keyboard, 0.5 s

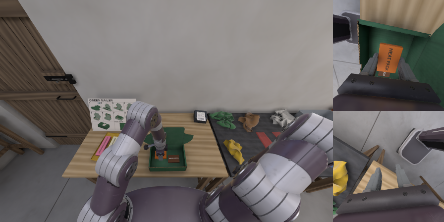R 378 699 175, -1 100 0, -69 -1 -72, 40. L -40 755 357, 0 100 0, -2 0 100, 54. Base. Camera 848, 0 69 73, 100 0 0

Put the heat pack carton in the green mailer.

L> a1 f63 w1 x3
